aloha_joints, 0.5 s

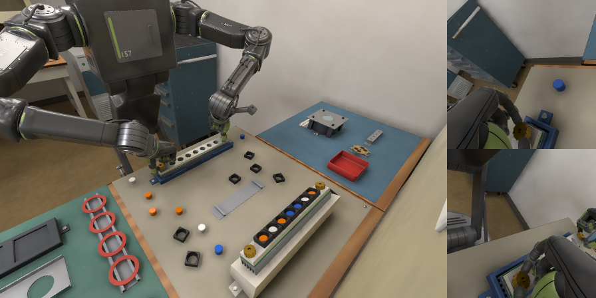R joints 72 42 -100 99 -68 59 101, 350 -107 43, -3 -1 -100, -55 83 1, 10, tips 17 30 106, 18 64 108, 6 45 63, -10 43 56, -22 42 51. L joints 79 26 -111 95 98 -97 -149, 347 166 42, -1 -1 -100, 78 -62 0, 10, tips 18 -29 106, 18 -64 108, 6 -45 63, -10 -43 56, -22 -42 51. Torso joints 467. Base. Camera 870 -290 520, -60 52 -61, 65 76 1
[1.385, 0.452, -1.935, 1.660, 1.713, -1.689, -2.592, 0.11, 0.018, -0.029, 0.106, 0.018, -0.064, 0.108, 0.006, -0.045, 0.063, -0.010, -0.043, 0.056, -0.022, -0.042, 0.051, 1.249, 0.728, -1.748, 1.725, -1.191, 1.027, 1.760, 0.10, 0.017, 0.030, 0.106, 0.018, 0.064, 0.108, 0.006, 0.045, 0.063, -0.010, 0.043, 0.056, -0.022, 0.042, 0.051, 0.467, 0.000, 0.000, 0.000]

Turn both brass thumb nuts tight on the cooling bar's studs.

[1.381, 0.458, -1.928, 1.657, 1.722, -1.686, -2.551, 0.11, 0.018, -0.028, 0.106, 0.018, -0.065, 0.108, 0.006, -0.045, 0.063, -0.010, -0.043, 0.055, -0.021, -0.042, 0.051, 1.252, 0.723, -1.749, 1.731, -1.203, 1.041, 1.727, 0.10, 0.017, 0.028, 0.106, 0.019, 0.065, 0.108, 0.006, 0.045, 0.063, -0.011, 0.044, 0.055, -0.022, 0.042, 0.051, 0.467, 0.000, 0.000, 0.000]
